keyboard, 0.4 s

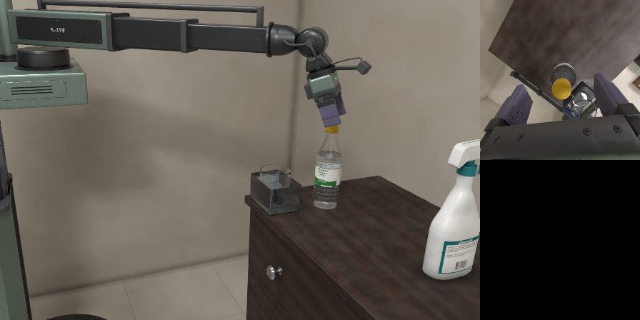R 236 266 1101, 35 93 -11, -31 0 -95, 94. Base. Camera 504, 1 33 94, 100 -3 0

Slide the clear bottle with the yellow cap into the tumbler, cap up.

> f29
